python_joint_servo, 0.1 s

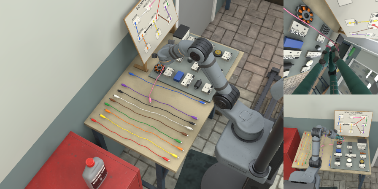R joints 19 -16 28 111 -87 56 138, 620 -290 182, 23 -73 -65, 93 -5 38, 9. Torso joints 771. Base. Camera 2 911 1653, 34 -46 -82, -85 -52 -6
arm.servo_j([0.339, -0.272, 0.485, 1.930, -1.523, 0.979, 2.415])
arm.gripper.move(0.009)
torso.move(0.771)
base.move(0.000, 0.000, 0.000)

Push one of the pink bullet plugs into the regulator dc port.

arm.servo_j([0.410, -0.203, 0.616, 1.780, -1.451, 0.868, 2.329])
arm.gripper.move(0.007)
